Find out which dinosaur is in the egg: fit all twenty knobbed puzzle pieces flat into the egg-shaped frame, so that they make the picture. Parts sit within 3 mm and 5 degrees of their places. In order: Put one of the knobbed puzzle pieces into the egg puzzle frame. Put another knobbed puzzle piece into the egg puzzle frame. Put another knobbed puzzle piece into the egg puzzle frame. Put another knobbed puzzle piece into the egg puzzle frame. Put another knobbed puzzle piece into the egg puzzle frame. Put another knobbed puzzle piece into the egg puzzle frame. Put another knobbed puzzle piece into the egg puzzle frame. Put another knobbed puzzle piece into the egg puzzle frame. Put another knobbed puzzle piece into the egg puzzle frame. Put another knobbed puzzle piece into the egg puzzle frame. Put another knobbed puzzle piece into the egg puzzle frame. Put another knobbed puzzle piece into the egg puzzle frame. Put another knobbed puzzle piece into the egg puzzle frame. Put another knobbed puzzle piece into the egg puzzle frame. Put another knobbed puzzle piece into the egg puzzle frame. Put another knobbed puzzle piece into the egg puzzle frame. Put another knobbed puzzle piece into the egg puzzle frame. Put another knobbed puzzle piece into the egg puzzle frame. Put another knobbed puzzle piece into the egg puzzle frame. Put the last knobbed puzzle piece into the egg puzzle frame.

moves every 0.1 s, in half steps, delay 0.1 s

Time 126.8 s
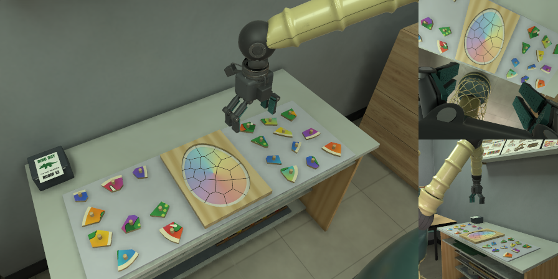C547 R519655411500600500582500557112e629551393

hold
B500500506
B500500521
R496500498 B500500538
B500500549
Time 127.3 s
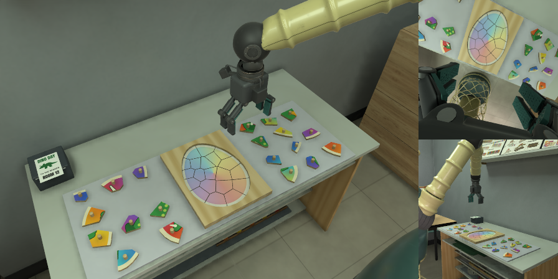C547 R514655407499600500579501561112e626551394

B500500551
B500500544
B500500528
hold
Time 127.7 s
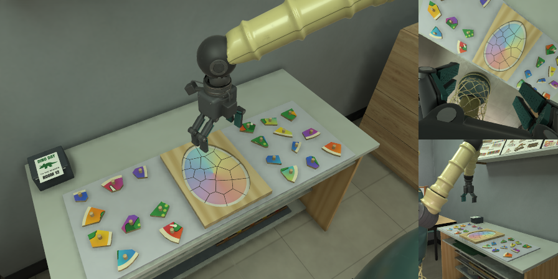C547 R495655394500600500570500571112e608551396

R504498502
hold
hold
hold
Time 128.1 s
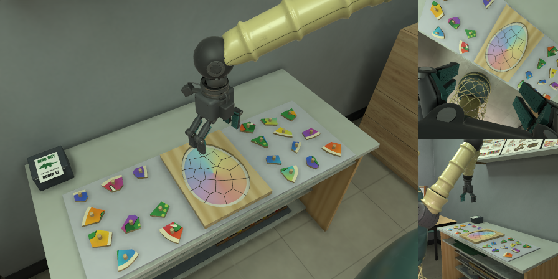C547 R495655394499600500570500572112e606551397

R508508503500502500485
R521520508500504500471
R539540517500506500500
R555556526500510500479
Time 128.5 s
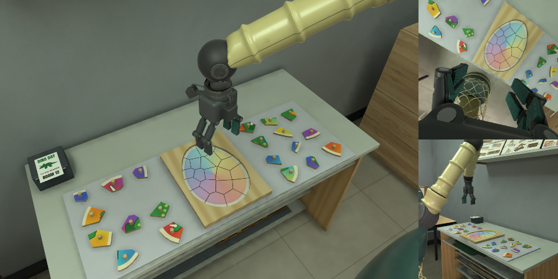C547 R498658395499600500571500570083e607551397

R573574534500512500500e540512524
R585586539500514500481e544516528
R591592543500516500500e541516525
R590592541500516500482e535514522
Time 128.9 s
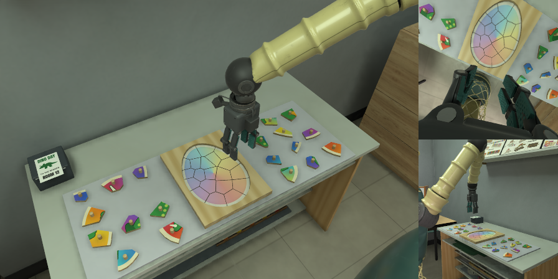C547 R514676403499600500578501563053e616554402

R588592540502516499500e530516522
R590592541502516499483e527516522
R591592543502516499500e523518520
R591590543502516499500e516518521
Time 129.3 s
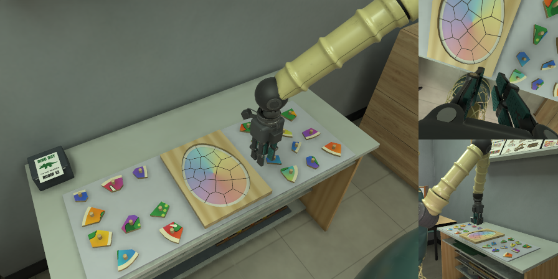C547 R534696413499600500585501553024e623558407

R590590541502516499500e509518522
R587586541502516499500e506518522
R577562536502514499500
R563536530502510499500
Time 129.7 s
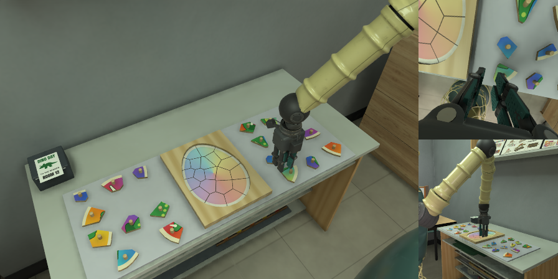C547 R553716422500600499591500543025e626562413

R544536520502508499500
R526548512e475514517
R510536505502502499500e477512513
R501512502e489502502
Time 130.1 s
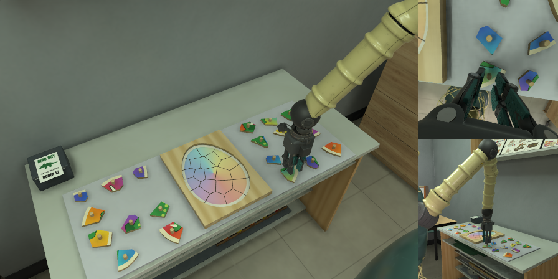C547 R561725426500600500592500538025e627565416

Re496498498
hold
R497502500
R498512501
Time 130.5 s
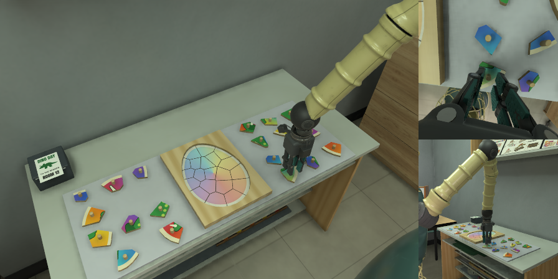C547 R561725426500600500593500538025e625566416

R498520501500500500496
R498522501
R498520501
R500512500
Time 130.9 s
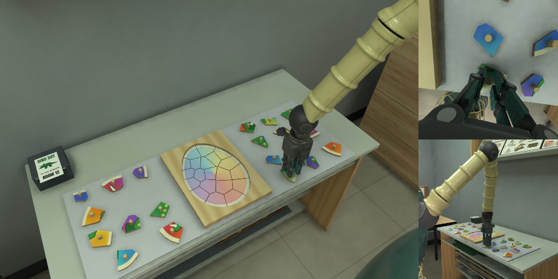C547 R561729426500600500593500538021e621567418

R500506500
hold
hold
R499500498500500500486
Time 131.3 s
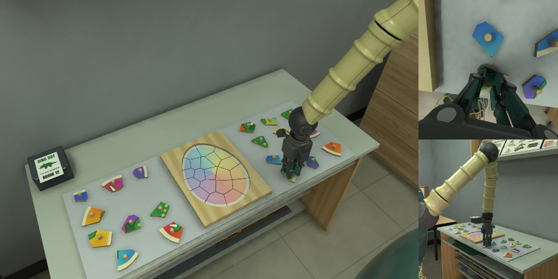C547 R561731426500600500593500538021e619568418

hold
hold
hold
hold
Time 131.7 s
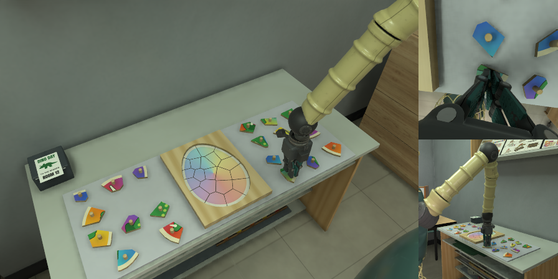C547 R561731426500600500593500538005e619568418

hold
hold
hold
R500498500
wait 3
R499480498
R497460500
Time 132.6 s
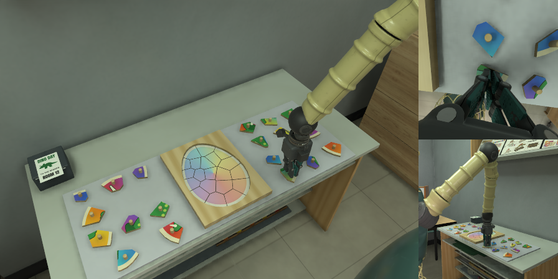C547 R561730426500600500593500538005e619568418

R489450502500492500500e547490490
R473454508500482500500e544502501
R449464518500468500500e525516516
R425470526500452500500e502532530
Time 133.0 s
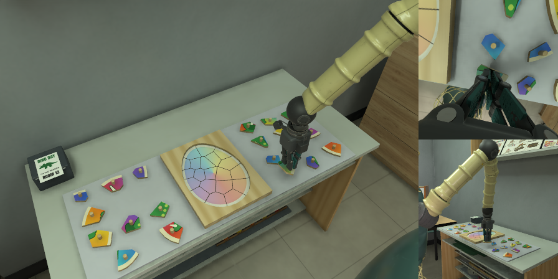C547 R557720428500600500589500546005e628566417

R403476535500438500500e485546543
R390482541500428500500e469556549
R382488545500422500500e453560549
R380494545498422501500e442562546
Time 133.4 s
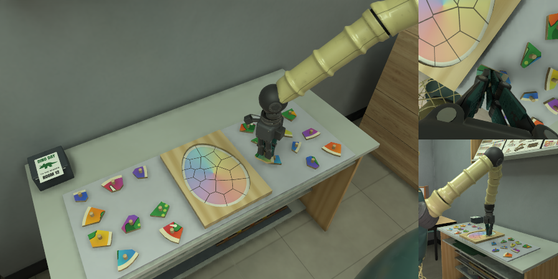C547 R535715436500600500557499582005e625575425

R380498542498422501500e435562541
R380502542501420502500e428562537
R380504545501422502500e423562531
R380506542500424503500e421564525
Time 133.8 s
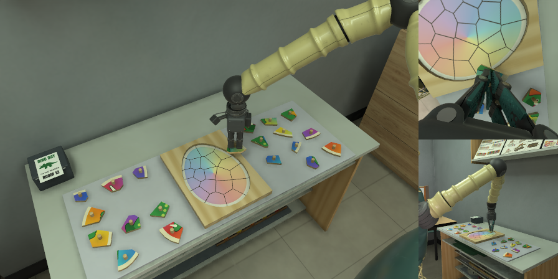C547 R509715445501600500501500600005e611588434

R393512536500432503500e427562519
R415520530501444502500e434554513
R441522520503460503500e453540507
R462520512503476503500e473528505
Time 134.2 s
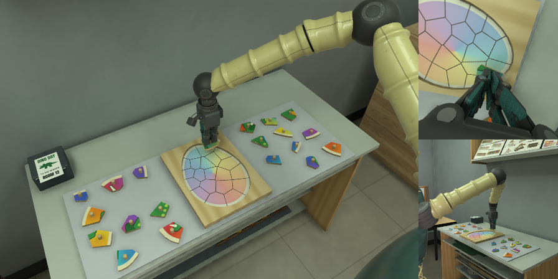C547 R488718452501600499456501590005e594602438

R484518506501488502500e484516503
R496518501e491510502
R499514498
R499508498
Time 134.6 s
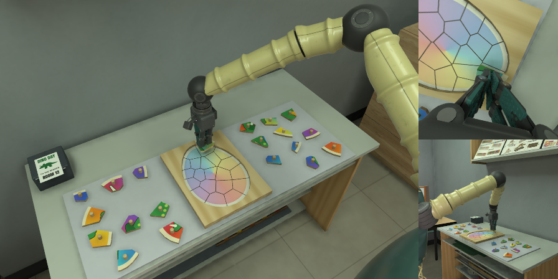C547 R485722453501600500448501586005e589606439

R500502500501502502500
hold
R503500500
hold
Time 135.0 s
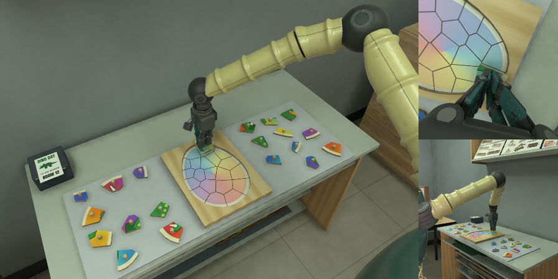C547 R485722453500600500449500586005e589607439

hold
hold
R500506497
R500514497
R502520499
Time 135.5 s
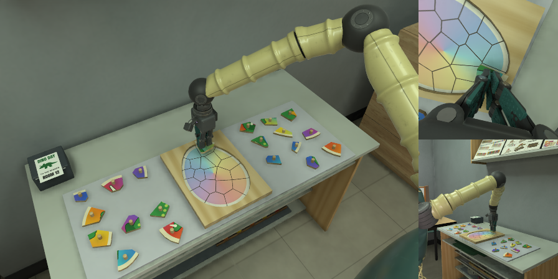C547 R485724453500600500449500586005e589607439

R500520500
R500514503
R501510504
R500504503
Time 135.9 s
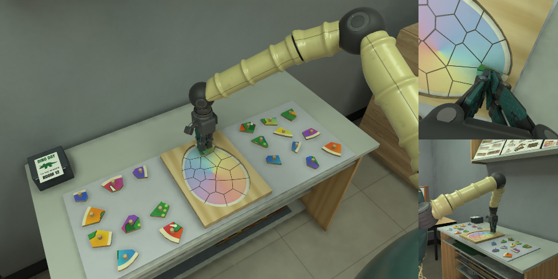C547 R485727454500600500449500586005e588608439

hold
hold
hold
R500498500500500500509
hold
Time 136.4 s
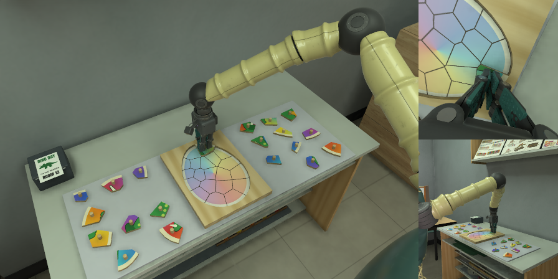C547 R485728454500600500449500586005e588609439

hold
hold
R500490500
R500472500
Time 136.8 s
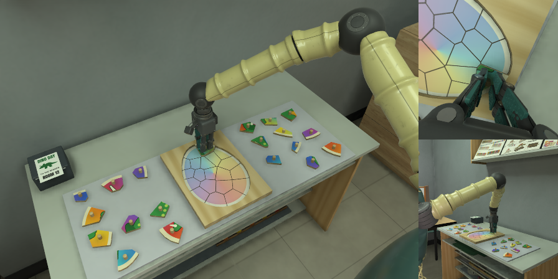C547 R485727454500600500449500586015e588609439

R507460502500504500500
R515462502500510500500e526480499
R536472508500524500509e540480502
R563482517500540500500e555474502
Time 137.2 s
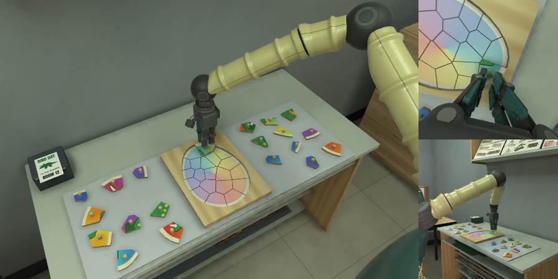C547 R488720455500600500454500589015e591605439

R589486525500554500500e572468500
R609488530499566498500e585466497
R617492533499572498500e591466494
R622496536499576498500e591468492
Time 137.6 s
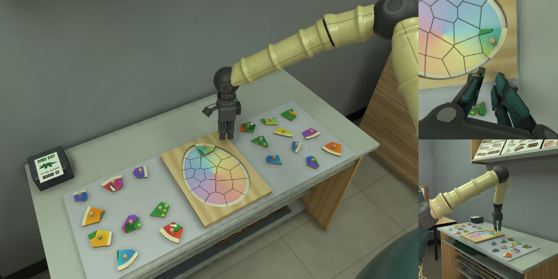C547 R508717461500600500496500600024e607598439

R624496535500576500500e589468489
R624498535500576497500e587472484
R624504535500576497500e582478484
R624518535500576497500e575484485
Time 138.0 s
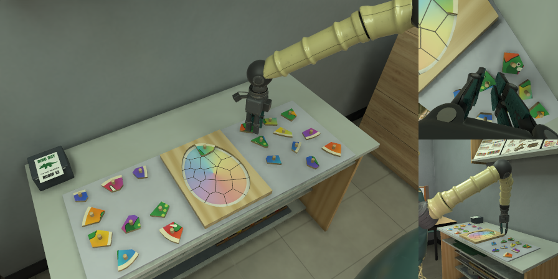C547 R535717469499600500551500586024e627592437

R614524533500572497500e563488487
R599524527499562498500
R572522522502546499500
R549522513502530499500
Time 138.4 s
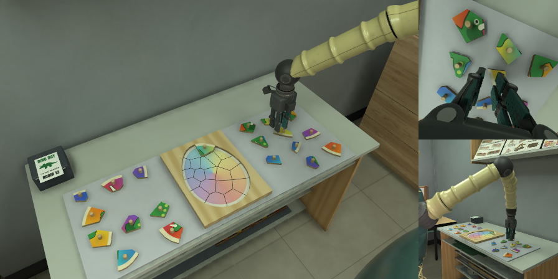C547 R558722476499600500586501551024e642590434

R524516506500516497500
R507508502
R500502500
hold
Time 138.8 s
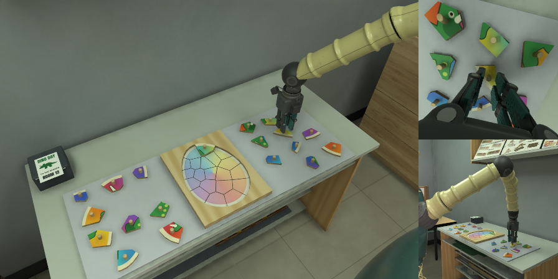C547 R563725477500600500591500542024e644589434

hold
R497510500
R498520501500500500496
R498524501
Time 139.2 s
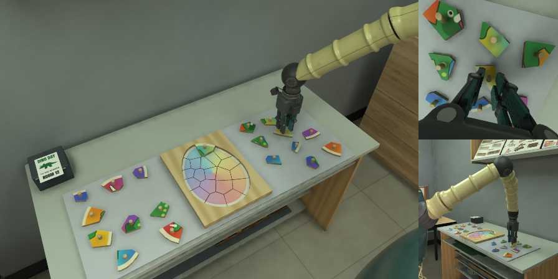C547 R563727477500600500591500542024e643590434

R500520500
R500512500e502510506
R500506500
hold
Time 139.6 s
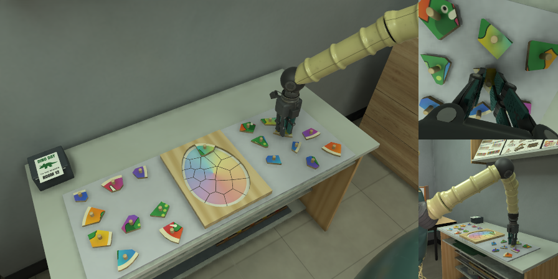C547 R563731478500600500591500542020e641592436

hold
R499498498500500500487
hold
hold
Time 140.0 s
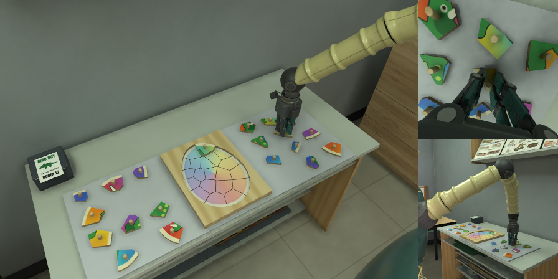C547 R563731478500600500591500542015e642592436

hold
R502498499500500500497
hold
hold
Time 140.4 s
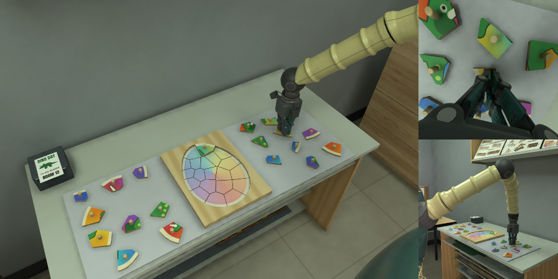C547 R563731478500600500591500542005e642592436

hold
R499480498
R499458498500498500500
R493448495500490500500
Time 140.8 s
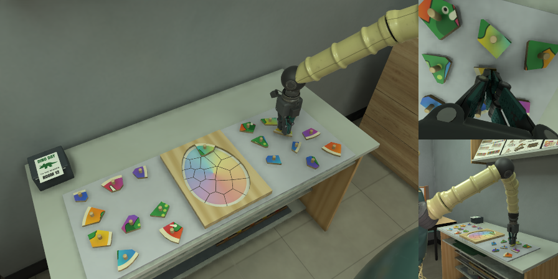C547 R563728478500600500591500542004e642592435

R481454490500480500500
R466462485500460500500e506498498
R455470479500440500500e502510506
R445478471500422500500e492516512
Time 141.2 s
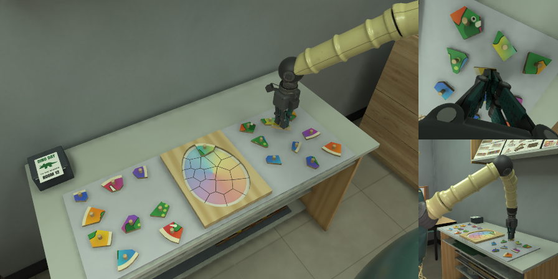C547 R557719475500600500579500562004e645589433

R433484466500410500500e479520516
R426490464500404500500e471524518
R427494466500402500500e466524519
R427496466498402501500e463524519
